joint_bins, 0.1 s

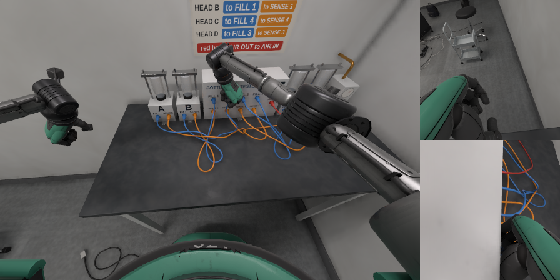R joints 81 0 -71 37 48 -99 145, 644 -77 952, 29 25 -93, -26 -91 -33, 0, tips 15 41 106, 20 49 108, 7 45 62, -10 44 55, -22 42 50. L joints 90 80 -98 113 52 -93 153, 451 458 968, 41 0 -91, 33 -93 14, 13, tips 17 -27 106, 17 -67 108, 6 -43 74, -10 -41 66, -21 -39 60. Torso joints 302. Base. Head 0 47. Camera 109 1 1352, 63 0 -78, 0 -100 0

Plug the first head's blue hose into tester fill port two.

128 131 125 135 131 127 131 0 128 130 127 128 127 127 128 128 128 128 128 128 128 128 128 128 128 128 128 128 128 128 35 128 128 128 128 128 128 128 128 128 128 128 128 128 128 128 128 128 128 128 128 128
